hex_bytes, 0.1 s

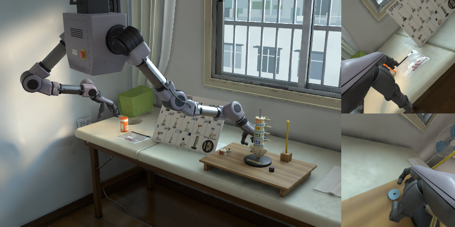R 403 779 1903, 2 100 5, 99 -1 -15, 30, tips 15 16 109, 24 77 110, 5 44 74, -11 40 66, -27 38 59. L -369 721 2219, 0 100 0, -80 0 -61, 96, tips 15 12 123, 26 -105 124, 5 -106 125, -16 -106 122, -40 -102 103. Base. Camera 866, 0 30 95, 100 1 0

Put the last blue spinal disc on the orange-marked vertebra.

800800800800800800B15800800800800800800800800800800800800800800800800800800800800800000800800800800800800800800800800800800800800800800800800
